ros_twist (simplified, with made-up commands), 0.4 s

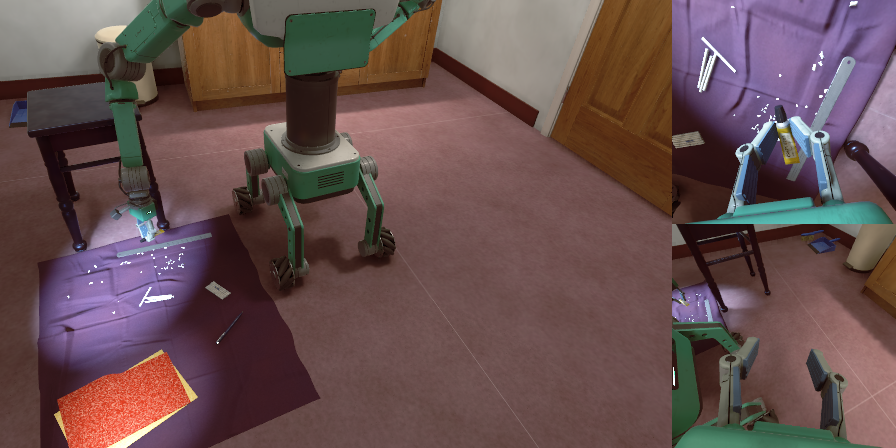R 344 -134 451, 40 71 -58, 79 -59 -18, 60. L 53 565 125, -7 5 -100, 88 47 -4, 17. Base. Camera -1211 550 1125, 68 -37 -63, -44 -89 5

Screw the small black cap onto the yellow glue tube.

right_twist: {linear: {x: 0.000, y: 0.000, z: 0.000}, angular: {x: 0.00, y: 0.00, z: 0.00}}
right_gripper: {position: 0.060}
left_twist: {linear: {x: -0.012, y: 0.037, z: -0.175}, angular: {x: 0.07, y: -0.03, z: -0.12}}
left_gripper: {position: 0.012}
cmd_vel: {linear: {x: 0.000, y: 0.000}, angular: {z: 0.000}}
